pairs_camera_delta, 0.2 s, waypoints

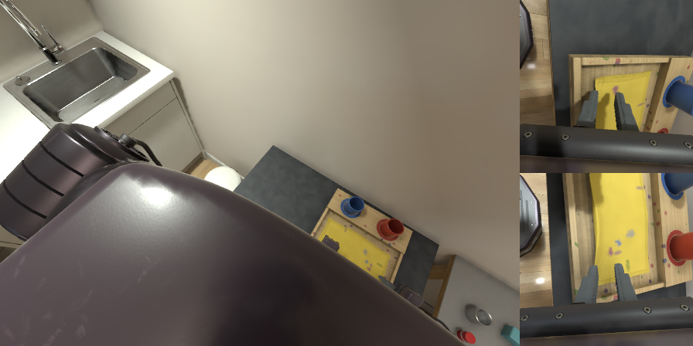R 399 367 694, -4 -15 99, 50 -86 -11, 22. L 228 262 753, 29 3 96, 50 -86 -12, 22. Base. Camera 841, 0 -46 -89

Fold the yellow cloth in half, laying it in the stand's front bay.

R: position x=+1 y=-15 z=-28 rotation rx=-1.5 ry=-0.9 rz=+0.5 grip=+40 | L: position x=+0 y=-16 z=-28 rotation rx=-1.8 ry=-1.2 rz=+0.6 grip=+40 | base forward=+0 left=+0 turn_left=+0.0
